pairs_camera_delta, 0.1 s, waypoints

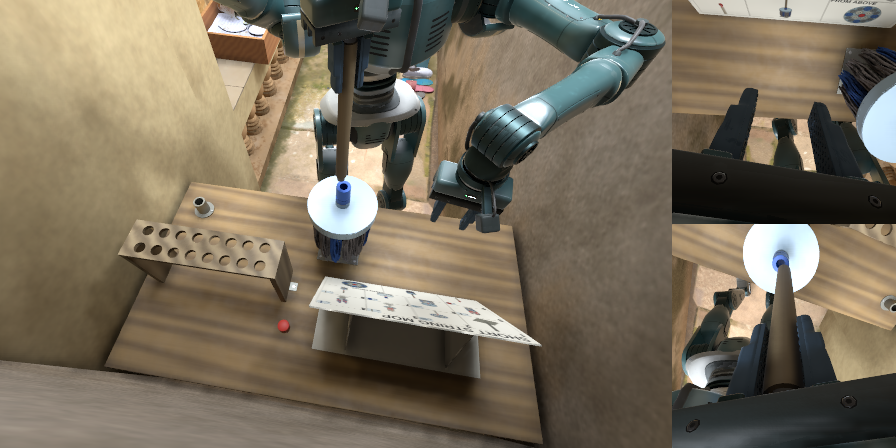R 16 -208 444, -2 47 88, -91 35 -21, 22. L 211 -10 573, -1 48 87, -95 -28 14, 43. Base. Camera 841, 2 -49 -87

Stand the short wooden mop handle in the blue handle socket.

R: position x=+4 y=+5 z=+9 rotation rx=+0.1 ry=+0.1 rz=+0.1 grip=-22 | L: position x=+0 y=+0 z=+0 rotation rx=+0.1 ry=+0.2 rz=+0.5 | base forward=+0 left=+0 turn_left=+0.0
